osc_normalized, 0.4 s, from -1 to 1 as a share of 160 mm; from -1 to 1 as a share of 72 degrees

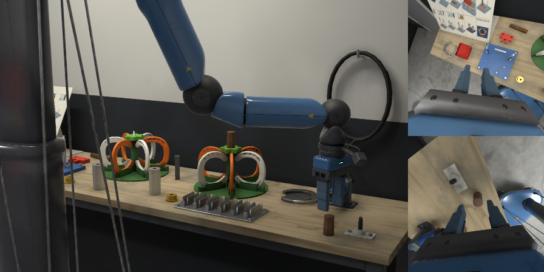R 214 -646 82, 0 0 -100, -90 44 0, 50. L 372 417 320, 46 32 -83, 4 -94 -34, 28. Base. Camera -1178 -846 544, 91 35 -21, 36 -93 -1

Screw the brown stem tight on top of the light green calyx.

[-0.012, 0.001, -0.054, -0.006, -0.002, -0.028, -0.07, 0.000, 0.000, 0.000, 0.000, 0.000, 0.000, 0.40, 0.000, 0.000, 0.000]
